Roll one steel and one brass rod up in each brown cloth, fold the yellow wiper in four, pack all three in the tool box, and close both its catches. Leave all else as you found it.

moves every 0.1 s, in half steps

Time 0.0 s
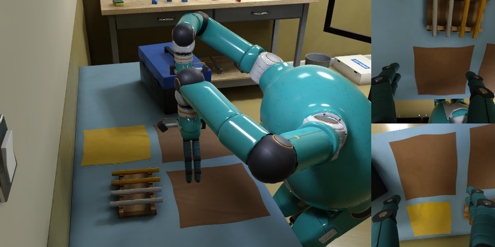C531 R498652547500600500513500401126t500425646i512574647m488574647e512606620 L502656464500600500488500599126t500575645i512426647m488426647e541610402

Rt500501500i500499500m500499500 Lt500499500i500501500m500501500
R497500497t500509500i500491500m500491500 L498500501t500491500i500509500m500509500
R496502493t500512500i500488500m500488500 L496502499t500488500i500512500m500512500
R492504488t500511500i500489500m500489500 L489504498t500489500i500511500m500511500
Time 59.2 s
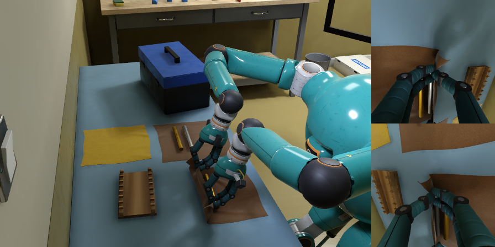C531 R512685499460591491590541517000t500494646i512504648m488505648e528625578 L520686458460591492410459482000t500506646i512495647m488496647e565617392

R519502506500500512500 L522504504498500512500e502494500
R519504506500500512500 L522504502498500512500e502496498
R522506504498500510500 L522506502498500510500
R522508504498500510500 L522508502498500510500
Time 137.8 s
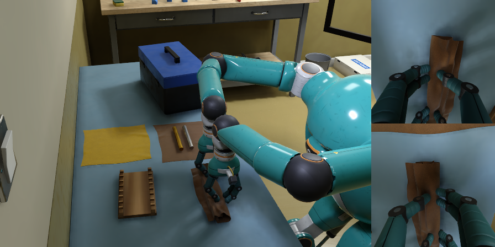C531 R521689494500600500598500520010t500486645i512513646m488513647e525629569 L526690466500600500402500481011t500515646i512487646m488487646e560619399

R520500504e502492502 L520500504
R520502504 L520502504
R520504504 L520504504t500498499
R519504506 L520506504
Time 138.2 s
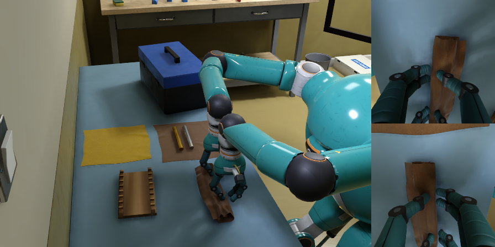C531 R525688495500600500598500519011t500486646i512513646m488513647e525627570 L530690467500600500402500481010t500514645i512487646m488487646e560618399

R515506505 L516506503t500499500
R510506502t500499500 L510506502
Lt500501501
L500500500t500501501
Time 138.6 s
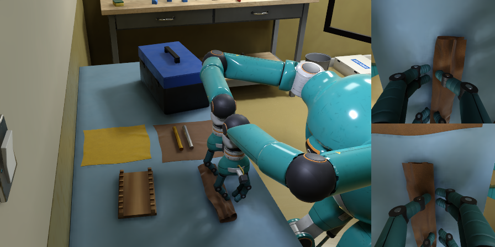C531 R527689496500600500598500520009t500487645i512513646m488513647e525628570 L533690467500600500402500481009t500513645i512487646m488487646e561619398

Rt500498500
hold
hold
Rt500501500
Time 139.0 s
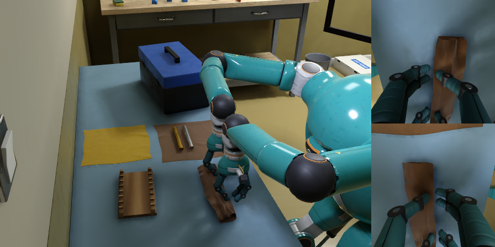C531 R527689496500600500598500520011t500485645i512513646m488513647e525628570 L533690467500600500402500481010t500514646i512487646m488487646e561619398

Rt500501500
hold
hold
hold
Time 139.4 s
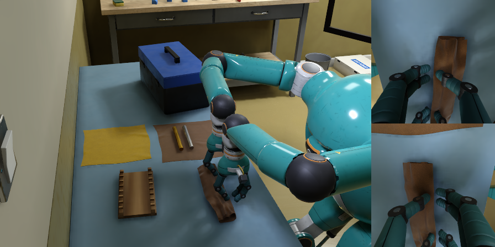C531 R527689496500600500598500520010t500486645i512513646m488513647e525628570 L533690467500600500402500481010t500514646i512487646m488487646e561619398

hold
R500496500 L500494500
R502488500 L502488500
R502478500 L502478500
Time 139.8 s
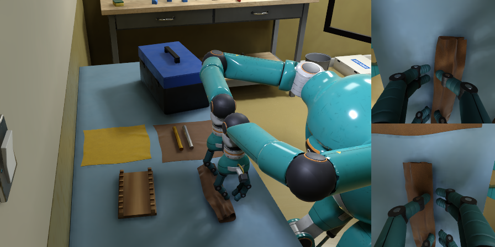C531 R527688496500600500598500520010t500486645i512513646m488513647e525627570 L533689467500600500402500481010t500514646i512487646m488487646e561618398

R500472500 L500474500
R490476498 L490476498
R478484496 L480484496
R469494494 L469492494
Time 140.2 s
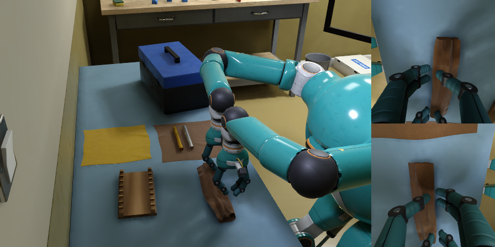C531 R526683495500600500598500520010t500486645i512513646m488513647e526625570 L532685467500600500402500481010t500514646i512487646m488487646e561616399

R463498493 L463498493
R463502493 L461502492
R463502493 L463502493e494498511
R472510497 L472510495
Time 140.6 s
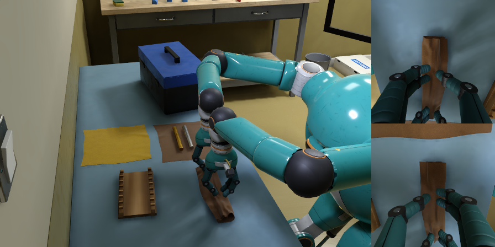C531 R517683493501600500598499520010t500486645i512513646m488513647e525626568 L523684465501600500402501481010t500514646i512487646m488487646e560617400

R482518499e499504496 L482518497
R492524498e499504496 L492524498
R498522498 L498522500
R500518500 L500516500
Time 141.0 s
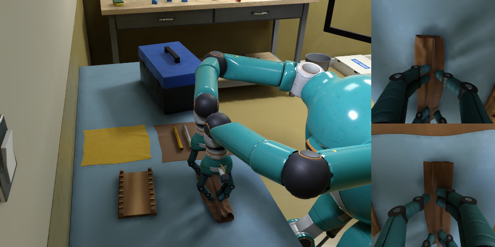C531 R515687493500600500598500520010t500486645i512513646m488513647e525627567 L521689465500600500402500481010t500514646i512487646m488487646e559619401

R500512500 L500510500
L500506500
hold
Li500500501m500500501
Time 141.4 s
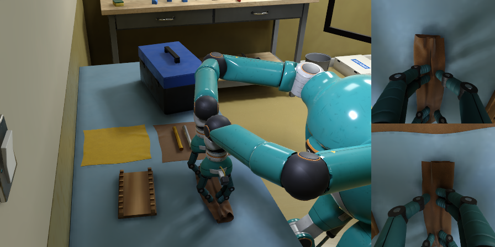C531 R515689493500600500598500520010t500486645i512513646m488513647e525628567 L521690465500600500402500481009t500514646i512487646m488488646e559620401

hold
Rm500501500
R504502501 L504502501
R510502502 L510504502
R518502503 L516504503m500498501
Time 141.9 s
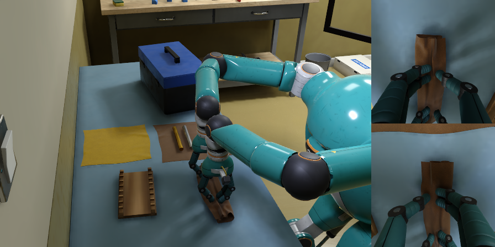C531 R516689493500600500598500520009t500486645i512513646m488512646e525628567 L522690465500600500402500481008t500514646i512489646m488489646e559620401

R522502504 L522504504i500498501m500497501
R522502504i500501501m500502501 L524506505i500497501
R524504505m500503501 L524506505m500496501
R523504506 L526504505t500501500i500499500m500499500
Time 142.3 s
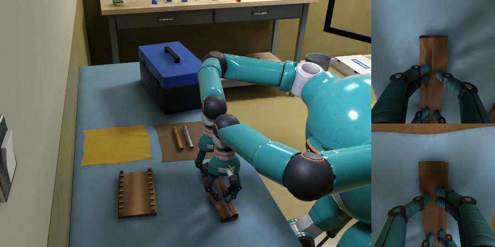C531 R522689494500600500598500520009t500486645i512512646m488512646e525628568 L527690466500600500402500481009t500513645i512486647m488486647e560619400

R523504506m500503501 L526506505i500500499
R524504505i500502501m500501500 L524504505
R524504505i500501500m500499500 L524502505m500501500
R523504506i500500499 L524500505t500501500
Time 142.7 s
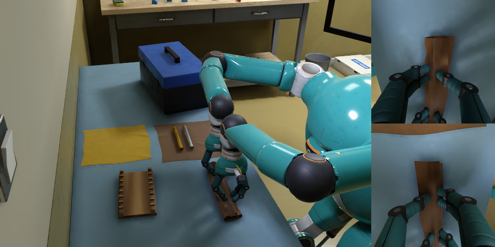C531 R526689495500600500598500520010t500487645i512514647m488514647e525628570 L532691467500600500402500481010t500514645i512487646m488487647e560619399

R524502505i500499500 L524500505
R524500505 L524500505
R524500505 L524500505t500499500
R524500504 L524500504t500499500
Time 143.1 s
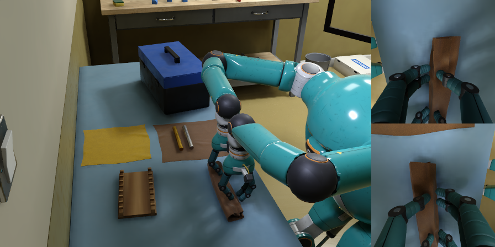C531 R532689496500600500598500520010t500486645i512513647m488513647e525628571 L537690468500600500402500481011t500515645i512487646m488487647e561618398

R524500505 L524502505
R524500505e501492504 L526504505
R524502505 L526504505
R524504505t500499501 L526506505
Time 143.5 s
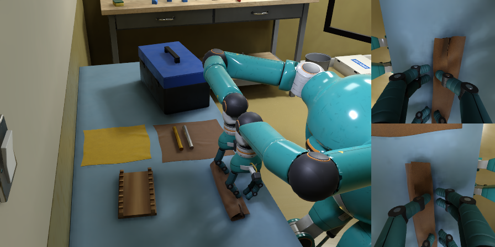C531 R536689497500600500598500519009t500487645i512513647m488513647e526627571 L541690469500600500402500481010t500513645i512487646m488487647e561617398

R522504504 L522506504
R518500503 L516502503
R512500502 L512500502
R506500499 L506500501
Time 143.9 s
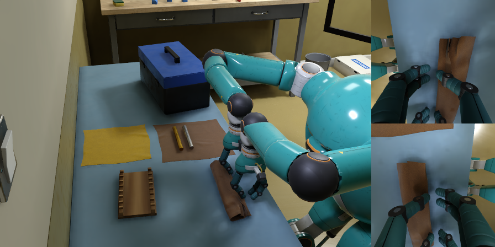C531 R540689498500600500598500520010t500485646i512513647m488513647e526627571 L545690470500600500402500481010t500514645i512487646m488487647e561618398

L502500500
Le502490502
hold
hold
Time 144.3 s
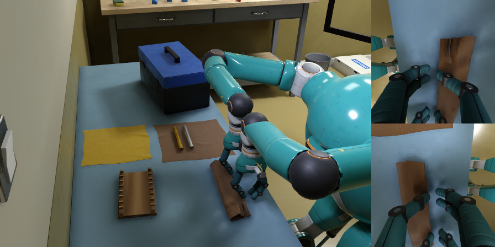C531 R540689498500600500598500520010t500485646i512513647m488513647e526627571 L546690470500600500402500481010t500514645i512487646m488487647e562616398

R500494500 L500494500
R502486500 L502486500
R504476501 L504476501
R504470503 L504472501
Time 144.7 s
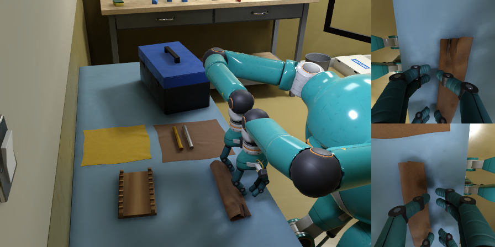C531 R541686498500600500598500520010t500485646i512513647m488513647e526625571 L546687470500600500402500481010t500514645i512487646m488487647e562615398

R494472501 L494472499
R482478497 L482476497
R469486492 L471486494
R463492493 L463494493
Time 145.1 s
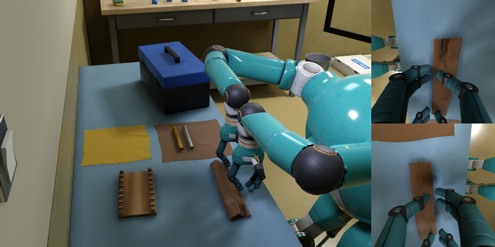C531 R537681497500600500598500520010t500485646i512513647m488513647e526623571 L543683469500600500402500481010t500514645i512487646m488487647e563613397

R459496492 L459496492
R459498492e500496498 L457494492
R461500492 L459496492
R463500493 L463500493
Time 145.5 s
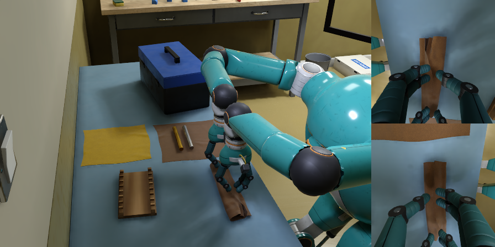C531 R528681496501600500598499520010t500485646i512513647m488513647e526623570 L534682467501600500402501481010t500514645i512487646m488487647e562614398

R467502494 L469504494
R474506497 L474506495
R482506497 L482506497
R490504498 L490504498
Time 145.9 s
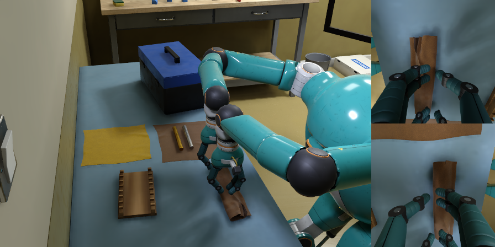C531 R522682495500600500598499520010t500485646i512513647m488513647e526624569 L528683466500600500402500481010t500514645i512487646m488487647e561616399

R494502499 L494502499
R498502500
hold
hold
R500504500 L500504500
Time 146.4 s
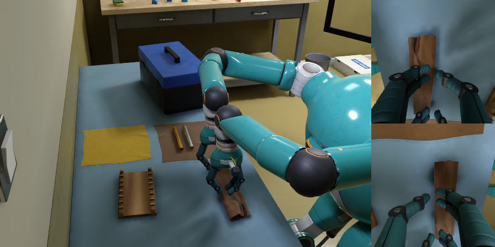C531 R522682495500600500598500520010t500485646i512513647m488513647e526625569 L527683466500600500402500481010t500514645i512487646m488487647e561616399

R498508500 L498508500
R496516499 L496516499
R496520499 L496522499
R496524499 L496524499
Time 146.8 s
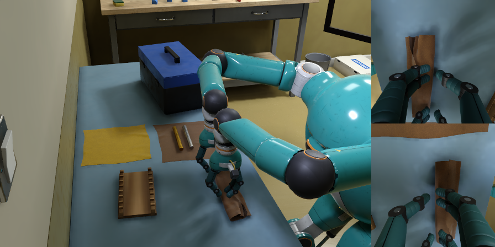C531 R521685494500600500598500520010t500485646i512513647m488513647e525626569 L527686466500600500402500481010t500514645i512487646m488487647e560618399

R496524499 L496524499
R504520501 L502520500
R512512502 L512514502e503496496
R520506504 L522506504
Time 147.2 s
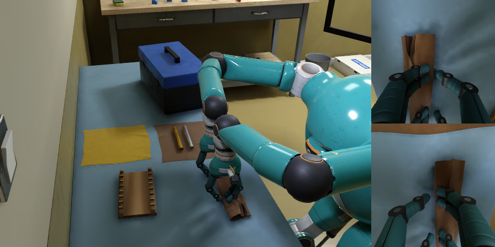C531 R522689494500600500598500520010t500485646i512513647m488513647e525629569 L527690466500600500402500481010t500514645i512487646m488488647e560619399

R524502505 L526502505i500500501m500499500
R526502505 L526502503
R526502505i500501500 L524502503
R526502505i500502500 L526504505m500497501
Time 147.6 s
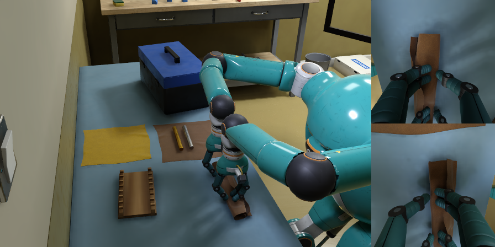C531 R527689495500600500598500520008t500485646i512510646m488511646e525628570 L532690467500600500402500481008t500514645i512489646m488489646e561618399

R526502505m500502501 L526504505
R526504505i500505501m500503501e501496506 L528506505i500496502m500495502
R526504505i500505502m500504502e501492504 L526506505i500495502
R523504506m500504502 L524504503m500498501
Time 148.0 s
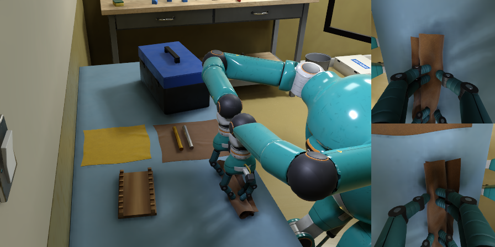C531 R533689497500600500598500520010t500485646i512513646m488513646e526627571 L538690468500600500402500481009t500514645i512488647m488488646e561618398

R524500505i500501501m500502501 L526504503i500496501m500498501
R526502505 L528506505
R526504505 L528506505i500495502
R526506505i500503501 L526508503i500494502m500496502
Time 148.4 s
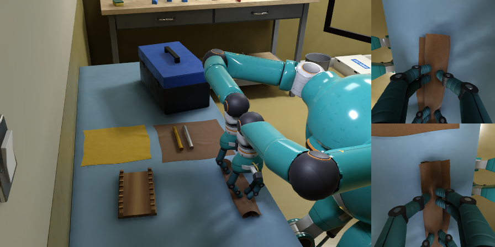C531 R538689498500600500598500520010t500485646i512512646m488512646e526627571 L543690469500600500402500481010t500514645i512487647m488487646e562617398

R524506505t500500499m500503501 L524508503i500497501m500497501
R526502505i500501500m500501500 L526506505i500501500
R524502505i500499500m500499500 L526506505i500503499m500500499
R518504503t500501500 L522508504m500502499
